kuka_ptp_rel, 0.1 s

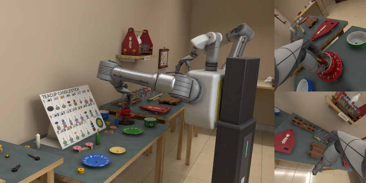R joints 7 145 -31 107 -21 29 156, 502 -486 331, 0 0 -100, 100 0 0, 104, tips 9 -10 133, 25 112 135, 7 113 135, -11 113 131. L joints 90 42 -86 95 110 -44 -22, 652 -12 111, 0 2 -100, -9 100 2, 28, tips 15 -28 134, 26 -72 135, 7 -72 135, -11 -46 65. Torso joints 558. Base. Camera -585 1363 570, 63 -76 -19, -76 -65 5

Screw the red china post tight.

R: PTP_REL {A1 -0.10, A2 0.03, A3 0.10, A4 -0.01, A5 0.01, A6 -0.02, A7 0.04}
L: PTP_REL {A1 2.79, A2 0.27, A3 -5.23, A4 2.68, A5 -8.77, A6 4.06, A7 14.91}
L: GRIP(28.1)
L: SET_middle({middle_x 0.0, middle_y -1.5, middle_z 0.0})
L: SET_ring({ring_x 0.0, ring_y 0.2, ring_z 1.0})
